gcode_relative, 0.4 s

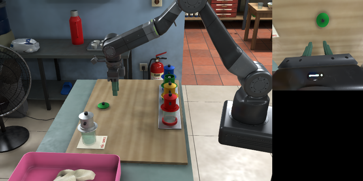R 640 103 115, -1 0 -100, 25 -97 0, 37. Base. Camera 151 1195 748, 30 -83 -47, -95 -33 -2

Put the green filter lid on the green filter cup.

G91 G1 X61.8 Y-8.1 Z-39.5 A-0.1 B0.1 C0.0 S37.5
